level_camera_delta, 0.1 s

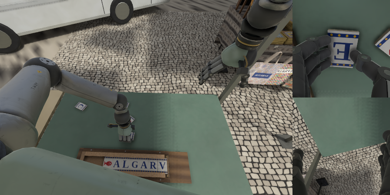R 285 356 346, 0 100 0, -97 0 24, 126, tips 0 -75 145, 23 74 147, 0 74 147, -23 74 147. L -115 781 299, 0 100 -2, 13 2 99, 30, tips 0 24 144, 23 -25 146, 0 -25 146, -23 -24 146. Base. Head 14 53. Camera 809, 0 80 60, 100 0 0

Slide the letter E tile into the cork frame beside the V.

R500500500500500500500 L500497500500500500485t500478491i500512497m500512497r500512497 B500500500 E499500
